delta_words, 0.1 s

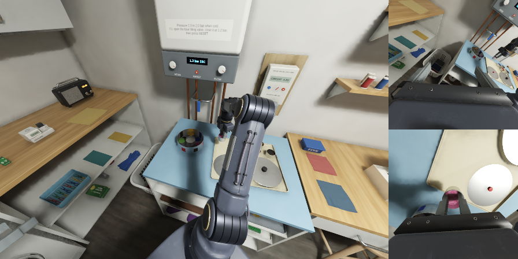R 184 580 599, 0 100 0, 36 0 -93, 24. L -454 399 82, 14 41 90, 94 -35 2, 110. Base. Head -41 41. Camera 1487, 0 66 75, 100 0 0

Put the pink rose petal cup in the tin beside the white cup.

R left 54 down 1 away 11 tipaway 0 open 4 L right 0 tipaway 0 B500500500 E501500
